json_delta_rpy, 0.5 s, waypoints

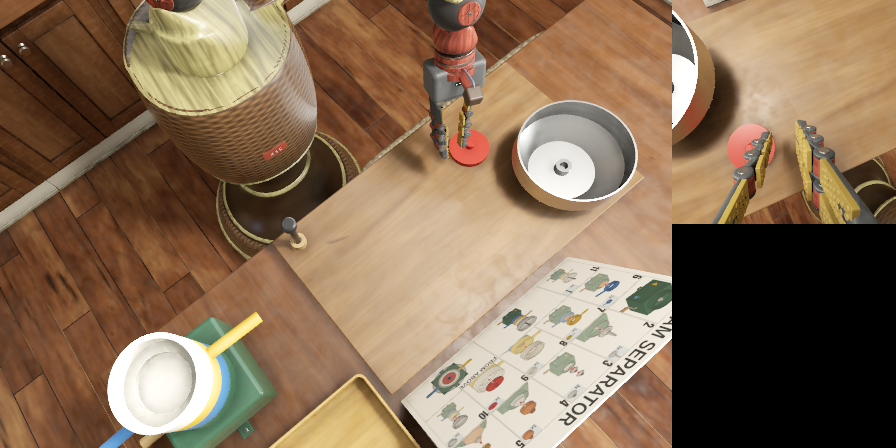R 449 267 110, 28 -10 -95, -27 -96 3, 30. Camera 764 -96 939, -34 10 -94, 54 83 -11

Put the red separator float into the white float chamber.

{"arm": {"position": {"x": -5.3, "y": 59.1, "z": -25.8}, "rotation": {"roll": 1.8, "pitch": 2.3, "yaw": 4.2}}}
